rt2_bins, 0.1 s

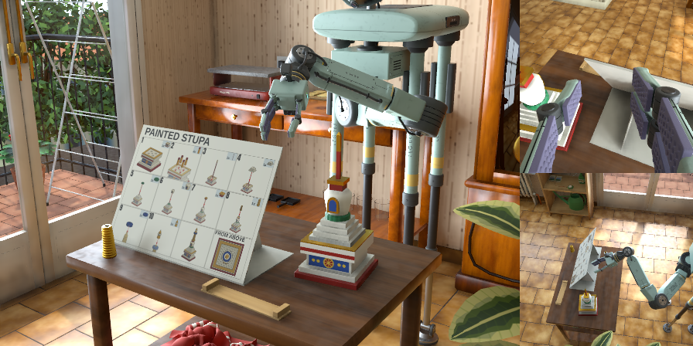R 847 126 287, 82 30 -49, 34 -94 0, 50. Base. Camera 1982 911 606, -77 -57 -29, -59 81 -2

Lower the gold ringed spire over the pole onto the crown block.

0 129 127 128 128 128 128 148 128 128 128
